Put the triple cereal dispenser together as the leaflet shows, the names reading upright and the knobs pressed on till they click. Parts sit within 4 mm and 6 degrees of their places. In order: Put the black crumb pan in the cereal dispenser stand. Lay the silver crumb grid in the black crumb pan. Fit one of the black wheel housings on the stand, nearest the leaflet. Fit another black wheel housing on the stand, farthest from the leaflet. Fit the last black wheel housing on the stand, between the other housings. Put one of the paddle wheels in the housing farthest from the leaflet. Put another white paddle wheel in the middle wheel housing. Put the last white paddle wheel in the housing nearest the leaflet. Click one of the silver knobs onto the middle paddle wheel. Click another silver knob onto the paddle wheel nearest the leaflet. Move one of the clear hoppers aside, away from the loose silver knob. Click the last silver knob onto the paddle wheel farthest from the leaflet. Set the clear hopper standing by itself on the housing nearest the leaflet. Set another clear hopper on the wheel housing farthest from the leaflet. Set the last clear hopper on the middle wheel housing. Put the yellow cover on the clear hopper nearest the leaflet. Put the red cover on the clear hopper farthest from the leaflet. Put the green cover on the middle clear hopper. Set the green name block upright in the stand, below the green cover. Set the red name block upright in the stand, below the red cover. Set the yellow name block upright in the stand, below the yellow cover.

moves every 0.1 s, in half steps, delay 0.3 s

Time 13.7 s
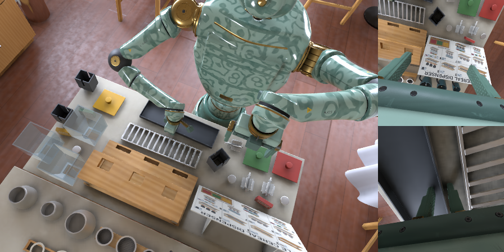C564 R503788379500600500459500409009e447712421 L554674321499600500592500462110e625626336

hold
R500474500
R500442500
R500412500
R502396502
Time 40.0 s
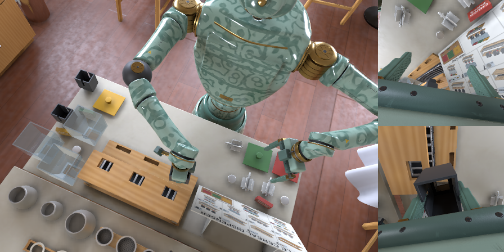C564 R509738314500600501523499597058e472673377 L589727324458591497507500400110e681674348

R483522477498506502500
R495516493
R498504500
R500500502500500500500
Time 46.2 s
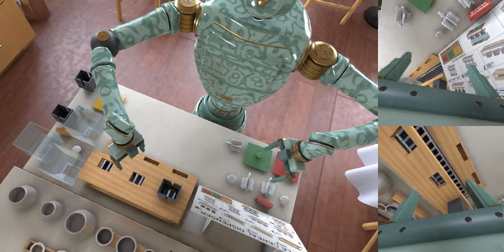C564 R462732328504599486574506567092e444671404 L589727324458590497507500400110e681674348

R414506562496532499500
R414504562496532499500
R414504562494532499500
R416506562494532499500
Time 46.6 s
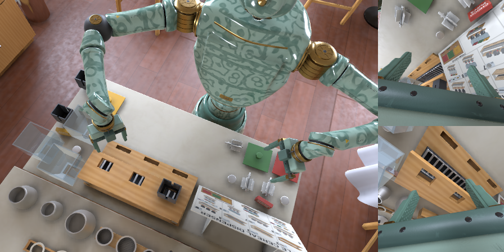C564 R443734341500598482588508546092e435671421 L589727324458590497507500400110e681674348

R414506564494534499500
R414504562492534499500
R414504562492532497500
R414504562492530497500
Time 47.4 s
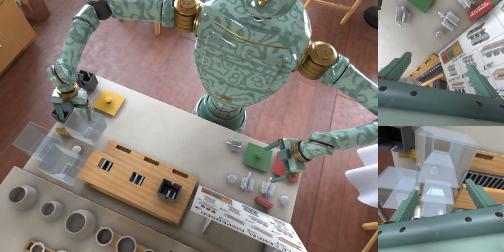C564 R404736368493596474600506498092e432674450 L589727324458591497507500400110e681674348

R423534555492528497500
R434550547492524497500e499506496
R459572528494518499500
R482586510496510501500
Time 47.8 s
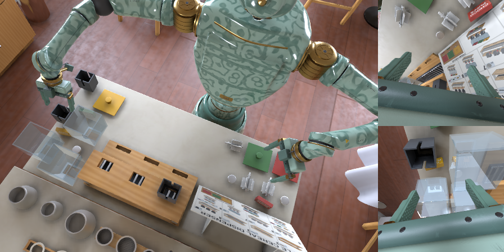C564 R385740382490595469596502473092e433675457 L589727324458591497507500400110e681674348

R498580502500504500500
R502558498500502500500
R502530498
hold
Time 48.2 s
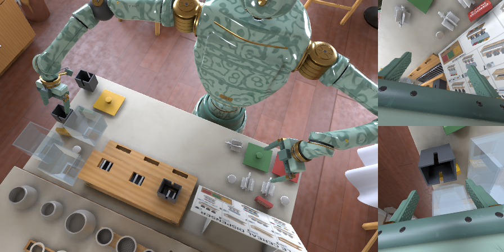C564 R377756387487594468593500463092e432678454 L589727324458591497507500400110e681674348

hold
hold
hold
hold
hold
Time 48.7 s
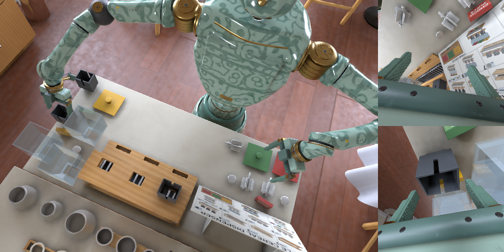C564 R377762387487594468593500462092e432681451 L589727324458591497507500400110e681674348

R502498500
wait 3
R500522500
R498544500
R498552498500502502500
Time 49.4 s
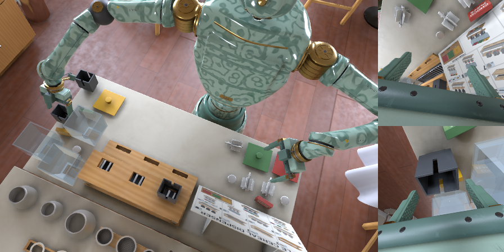C564 R377762386487594468593500462092e432681451 L589727324458591497507500400110e681674348

R498544500
R500524502
hold
hold
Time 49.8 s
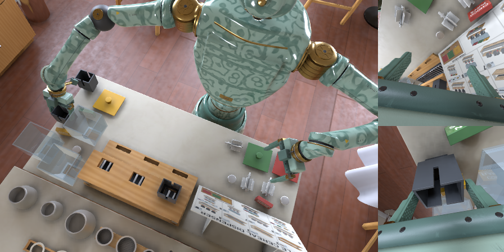C564 R377771386486594468592500462092e433684448 L589727324458591497507500400110e681674348

R500498500502500500460
R500500500502500500460
R500500500500500500460
R502500502500500500490
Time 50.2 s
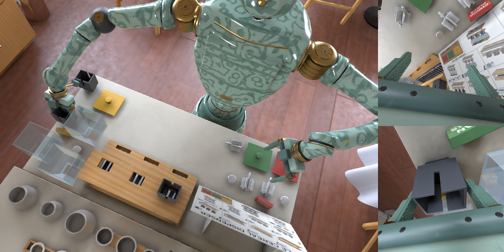C564 R377773386486594468592501462092e433686446 L589727324458591497507500400110e681674348

R502500502500500500490
R500500500500500500490
hold
hold
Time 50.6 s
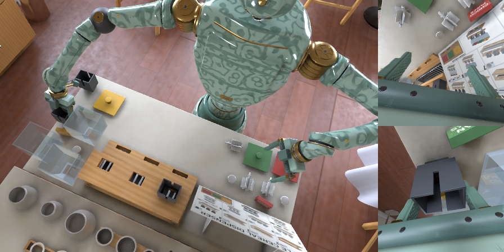C564 R377773386486594468592501462073e433686446 L589727324458591497507500400110e681674348

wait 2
R500472500
R500444500
R502416500
R502402500
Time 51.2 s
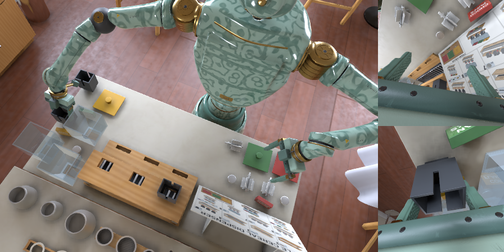C564 R377772386486594469592501462073e433686446 L589727324458591497507500400110e681674348

R502394500
R502394498
R507396493
R514400486
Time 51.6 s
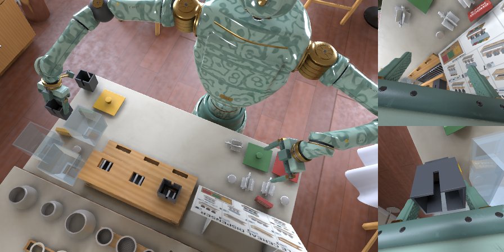C564 R377753386486594468592501461073e432679453 L589727324458591497507500400110e681674348

R531414466e498480500
R550432447e498480490
R565454433500498500500
R569476427
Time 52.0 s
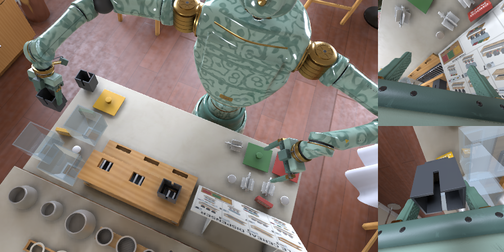C564 R379731384486594468592501461073e433674459 L589727324458591497507500400110e681674348

R572490424
R574498424
R574500424
R574502426500498498500
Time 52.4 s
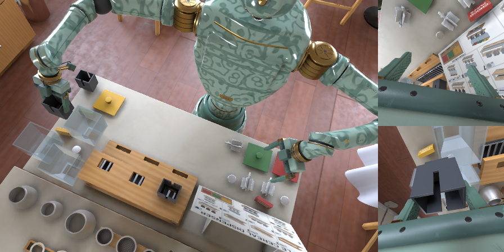C564 R394723369486594468592501462073e432671455 L589727324458591497507500400110e681674348

R574502426e501488437
R572502426
R572502426
R572508426
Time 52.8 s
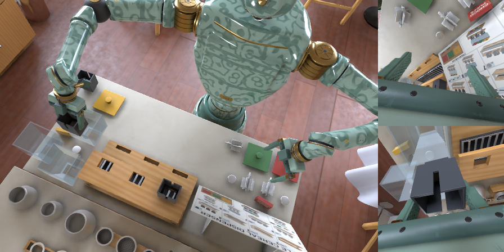C564 R410724353487594469593500462073e432670444 L589727324458591497507500400110e681674348

R572512426
R567520431
R547540452
R526556476
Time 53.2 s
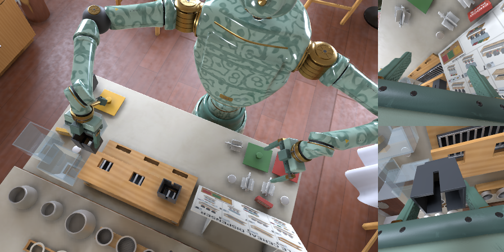C564 R426725336487594469593500462073e434669429 L589727324458591497507500400110e681674348

R511560492
R502550500
R500526502
R500506502
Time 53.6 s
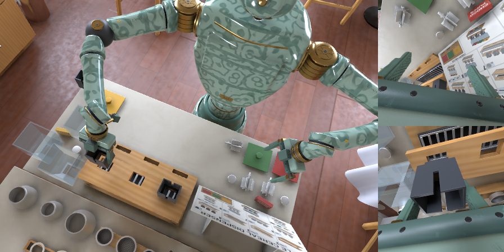C564 R435735327487594469593500463073e437672417 L589727324458591497507500400110e681674348

hold
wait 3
R500498502
hold
hold
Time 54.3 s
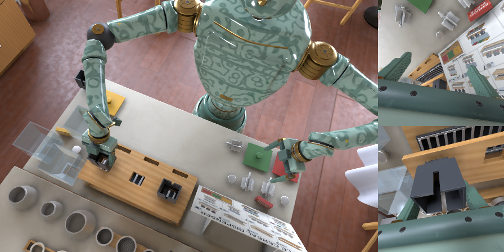C564 R435740327487594468593500463073e437675416 L589727324458591497507500400110e681674348

R498504498500502500500
R495510495
R496518497
R500524500e503504494
R502536502
R500552502
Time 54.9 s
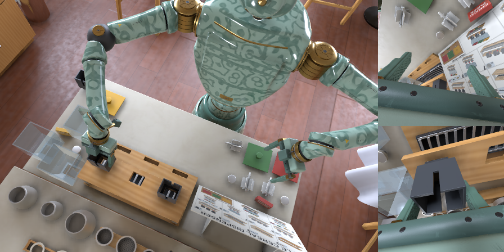C564 R434742326487594469592500462073e438676415 L589727324458591497507500400110e681674348

R500554502
R497504495500500500500
hold
hold
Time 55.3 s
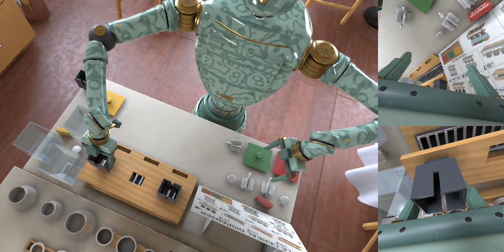C564 R435743326486594467592500462073e438676415 L590727324457590497507500400110e681674348

hold
hold
R499496504496500501500
R499496504494500501500
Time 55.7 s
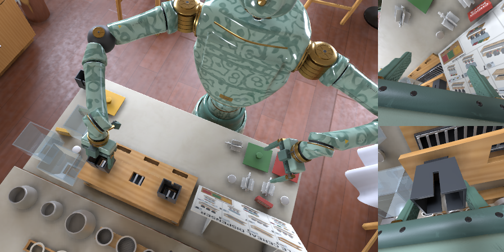C564 R434744325487594467592500462073e438676415 L589727324458591497507500400110e681674348

R501500504
R502508502
R500516502
R500520502
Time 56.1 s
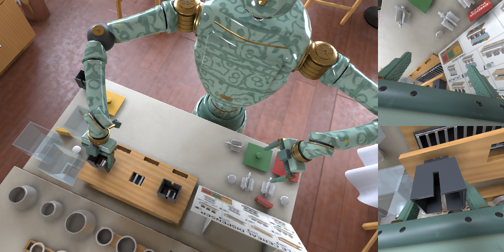C564 R434743326486592464593499462073e437676416 L589727324458591497507500400110e681674348

R500520502
R500520502
R500514502
hold
